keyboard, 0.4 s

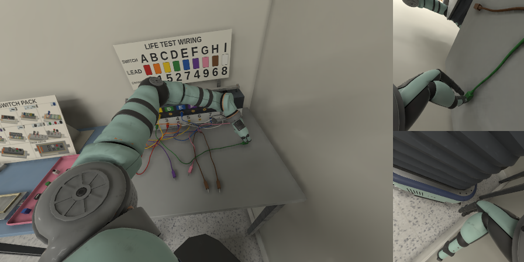R 218 963 -294, 19 88 -44, -23 47 85, 81, tips 13 -10 103, 18 89 104, 3 90 105. L 176 468 411, 36 92 15, -38 0 93, 0, tips 12 -32 104, 14 -47 105, 6 -36 62. Base. Head 41 37. Camera 1346, -7 69 73, 99 10 0

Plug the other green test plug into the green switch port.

L> f2 z13 thumb 0 9 0 index -1 -10 0
